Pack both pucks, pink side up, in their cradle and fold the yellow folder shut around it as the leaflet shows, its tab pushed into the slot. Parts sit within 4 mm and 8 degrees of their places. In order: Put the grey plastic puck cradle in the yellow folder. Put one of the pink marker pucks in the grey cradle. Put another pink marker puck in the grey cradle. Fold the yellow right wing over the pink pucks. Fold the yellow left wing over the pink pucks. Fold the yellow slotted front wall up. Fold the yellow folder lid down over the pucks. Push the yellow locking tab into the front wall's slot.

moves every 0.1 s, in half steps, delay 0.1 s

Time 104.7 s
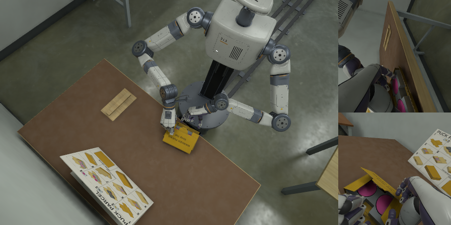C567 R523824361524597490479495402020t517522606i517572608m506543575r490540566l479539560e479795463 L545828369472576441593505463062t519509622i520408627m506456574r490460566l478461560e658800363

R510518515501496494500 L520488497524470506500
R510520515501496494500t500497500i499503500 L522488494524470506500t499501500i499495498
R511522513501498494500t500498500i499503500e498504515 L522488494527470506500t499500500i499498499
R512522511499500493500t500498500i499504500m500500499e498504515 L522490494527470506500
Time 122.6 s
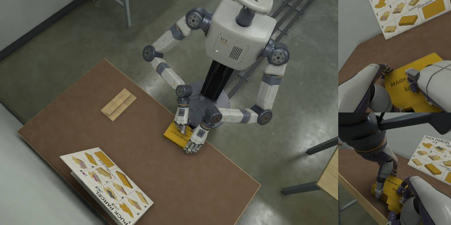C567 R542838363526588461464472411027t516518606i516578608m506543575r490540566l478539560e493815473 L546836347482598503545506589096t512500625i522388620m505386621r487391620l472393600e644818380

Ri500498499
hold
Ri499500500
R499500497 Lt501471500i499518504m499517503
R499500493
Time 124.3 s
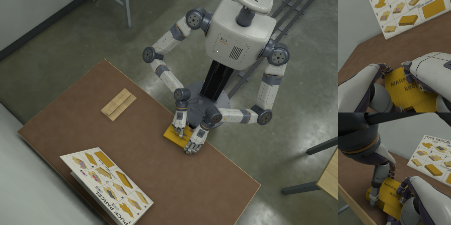C567 R540838358526588461463472411028t516517607i516576607m506543575r490540566l478539560e493814470 L546836347482598503545505589096t514500625i521388620m504386621r487391620l472393600e644818379

R508502514493502501500i499501500
R512502520497500501500t501500500
R513498518508498498500
R510494510519496495500i500499500
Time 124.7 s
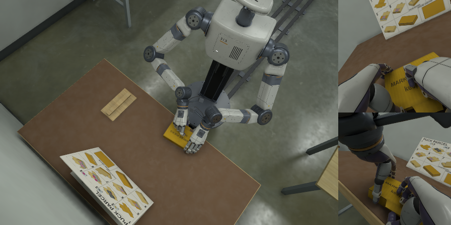C567 R541838361525587458463468413028t516517606i516578608m506543575r490540566l478539560e494816473 L546836347482598503545506589096t514501625i521388620m504386621r487391620l472393600e644818379

R503492502527496492500
R502490497530494491500e477466455
R501492498527494492500
R501492498522496494500
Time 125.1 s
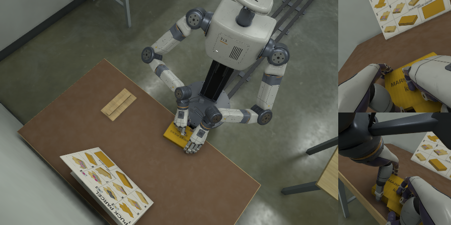C567 R542836362531591474464486408028t516517606i516577608m506543575r490540566l478539560e491812467 L546836347482598503545506589096t514501625i521388620m504386621r487391620l472393600e644818379

R500496500514496496500
R498496499508498498500
R498500499
hold
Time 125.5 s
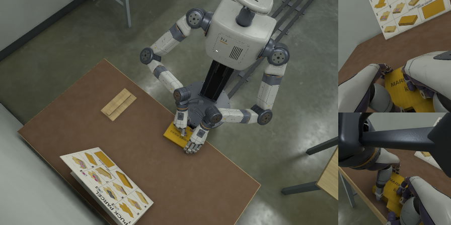C567 R542835362534593483466495406028t516517606i516577608m506543575r490540566l478539560e489808463 L546836347482598503545506589096t514501625i521388620m504386621r487391620l472393600e644818379

hold
R497498494
R492498489
R491502488495502502500
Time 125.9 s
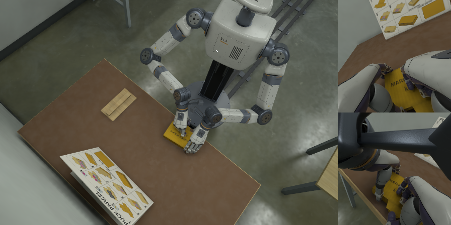C567 R542835361534593483466496406028t516517606i516577608m506543575r490540566l478539560e490808462 L546836347482598503545506589096t514501625i521388620m504386621r487391620l472393600e644818379

R493510492486502504500
R495512497476504507500
R497512498469506510500
R495512497467508509500t499500500
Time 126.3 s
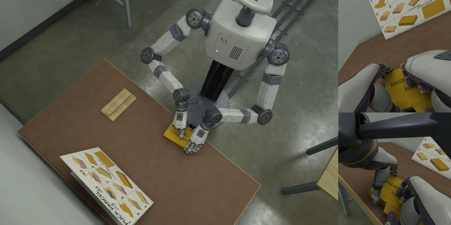C567 R541836360531592475465487407028t517517606i516577608m506543575r490540566l478539560e490810465 L546836347482598503545506589096t514501625i521388620m504386621r487391620l472393600e644818379

R494512494470506509500 Lt500471500m501517503
R493510492476506507500
R490508490481504505500t498499500
R489506487486502504500e508510511
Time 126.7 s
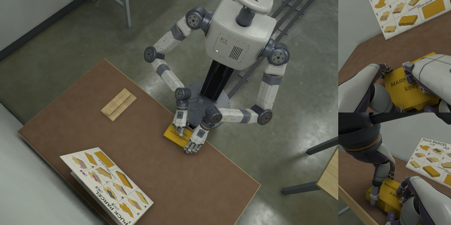C567 R540838358524586455462465414028t517517607i516577608m506543575r490540566l478539560e495816472 L546836347482598503545506589096t514501625i521388620m504386621r487391620l472393600e644818379

R491504488489502503500e504504505
R491502491t499501500
R496502495r500500501
R500500509t499502499
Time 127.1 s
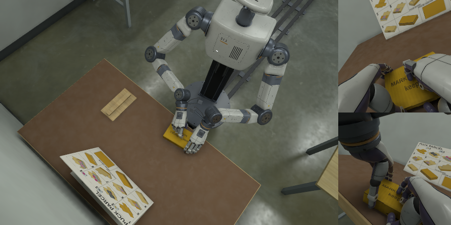C567 R538838356522584450462460417030t516515607i516577608m506543575r490540565l478539560e496817474 L546836347482598503544506589096t514500625i521388619m504386621r487391620l472393600e644818379

R502496522 Lt498472500i500519505
R505494532t499502499
R508492532
R504494521t501500500
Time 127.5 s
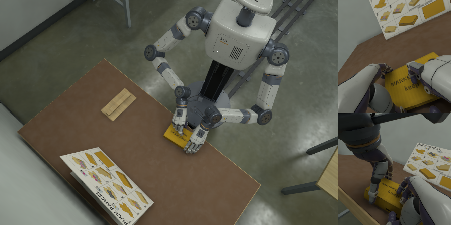C567 R539837361522583449462460417027t515518606i516577608m506543575r490540566l478539560e496817477 L546836347482598503545506589096t513500625i522388619m505386621r487391620l472393600e644818379

Rt501499500
R500500500
hold
hold
R495498504 L500500500t500486501i500509503m500509502
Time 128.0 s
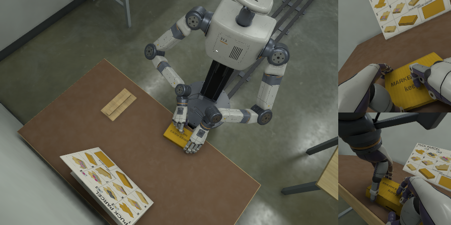C567 R539837363522583449462460417028t516517606i516577608m506543575r490540566l478539560e495817479 L546836347482598503545506589096t513500625i522388620m505386621r487391620l472393600e644818380

R488498509497500501500 Lt500501500i500500501m500500501
R481496514493500501500 Lt500502500i500498498m500498498r500498499l500498498
R476496519490502501500t500499500i500501500 Lt500503500i500496497m500496497r500495497l500496497
R467494523492502502500 Lt500509498i500492494m500494495r500494496l500494496
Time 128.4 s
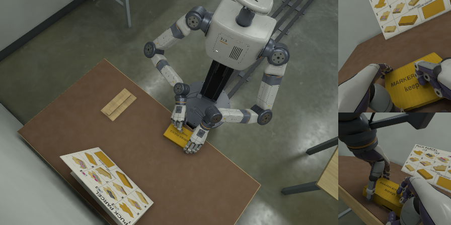C567 R537836365521582447462457418028t516517606i516577608m506543575r490540566l478539560e494817481 L546836347482598503545505589096t513504625i522386619m505384621r487390620l472393600e644818379

R459494525t500498501i500502501 Lt501519492i499491494m499495496r500496498l500497498
R451496523501498503500e462466532 L505498496496504503500t502517493i499496498m499500500
R446496523503498502500t499497503i499503503e458458527 L510494490493510505500t501510495i499503502m499506503
R445496520505498503500e458456522 L519492483489518508500t501501499i500507506m500506504
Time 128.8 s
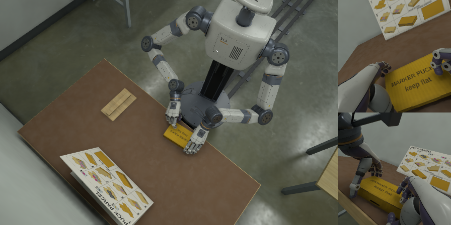C567 R528835369520581445463455419030t516515607i516579608m506543575r490540566l478539560e490813489 L547836346481598502546507588096t514521619i521378614m504380617r487385617l472389597e645818379

R446496516505498503500t499497503i499502503e463456521 L523490479487522511500i500507505
R446498502e467462509 L524490477490528515500
R448500487503500502500t500499501e475470495 L520490477493530517500
R457502470 L517492477497532519500
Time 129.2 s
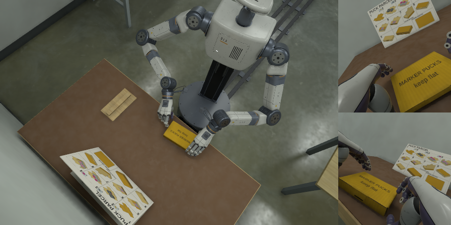C567 R518835372519583448464456417035t515512610i515581612m506543575r490540566l478539560e483805493 L550834343475597498557517580096t515520619i521386619m504385621r487385617l472389597e655816378

R465502460 L509492475497530519500
R475502459 L492494457498522512500
R478502465 L471496441498512508500
R483502472 L464500441
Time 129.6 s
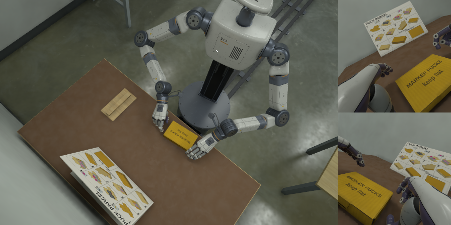C567 R511835365519584449464457417035t515512611i515581612m506543575r490540566l478539560e480802488 L551833337464593501570526567096t515520619i521386619m504386621r487385617l472389597e664812374

R488502480 L467502457
R502500483 L473500478
R514500487500500500500 L478500499
R517500489 L483500511
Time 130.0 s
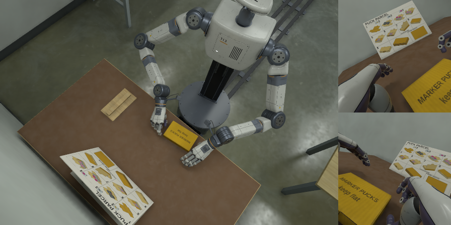C567 R509835360519584449464457417035t515512611i515581612m506543575r490540566l478539560e481803484 L544833328463593502571527565096t515520619i521386619m504386621r487385617l472389597e657809370

R514500492 L487500511
R511500492 L489500508
R510500494 L490500506
R506500497 L494500503
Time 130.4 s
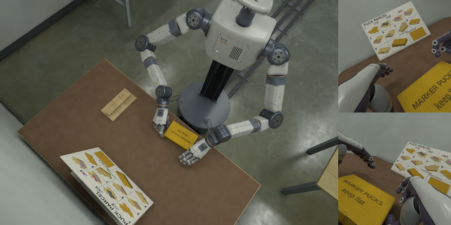C567 R512835358519584449464457417035t515512611i515581612m506543575r490540566l478539560e482804482 L541833330463593502571527566096t515520619i521386619m504386621r487385617l472389597e654810371

L499500502t502500500
R490494506 L510494494
R479486513 L523486488t502500500
R471474523 L533474482
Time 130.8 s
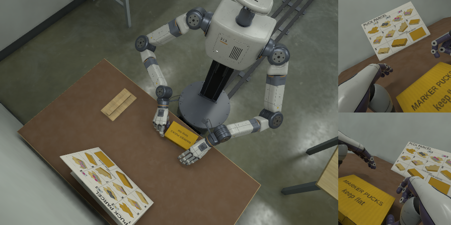C567 R511835359519584449464457417035t515512611i515581612m506543575r490540566l478539560e482804481 L542832330463593502571527566096t516520619i521386619m504386621r487385617l472389597e654810371

R473464528 L538464485t499500500
R471448536e465448535 L545448488
R469436540 L549436490
R472440537 L545440493
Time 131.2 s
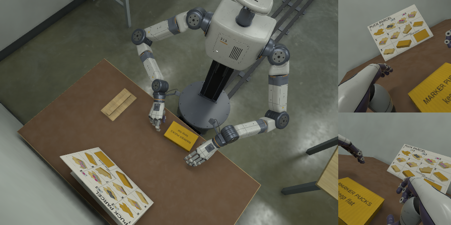C567 R506826365519584449464457417035t515512611i515581612m506543575r490540566l478539560e477798487 L550824327463593502570527566096t516520619i521386619m504386621r487385617l472389597e660807369

R482456529 L533454493
R490476515 L518476496
R495490504
hold
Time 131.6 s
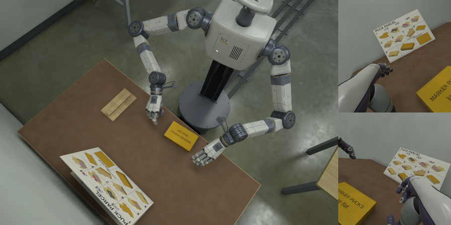C567 R502818370519584449464457417035t515512611i515581612m506543575r490540566l478539560e472789493 L556816326463593502570527566096t516520619i521386619m504386621r487385617l472389597e666802367

hold
hold
hold
hold
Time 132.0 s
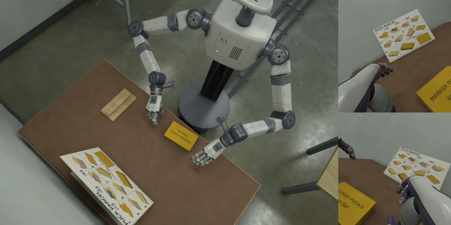C567 R502818370519584449464457417035t515512611i515581612m506543575r490540566l478539560e472789493 L556816326463593502571527566096t516520619i521386619m504386621r487385617l472389597e666802367

hold
hold
hold
hold
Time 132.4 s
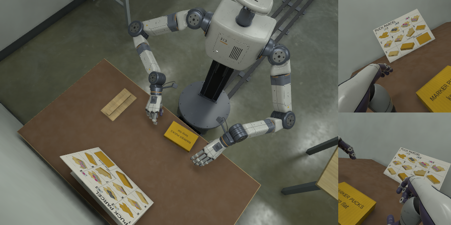C567 R502818370519584449464457417035t515512611i515581612m506543575r490540566l478539560e472789493 L556816326463593502571527566096t516520619i521386619m504386621r487385617l472389597e666802367

done
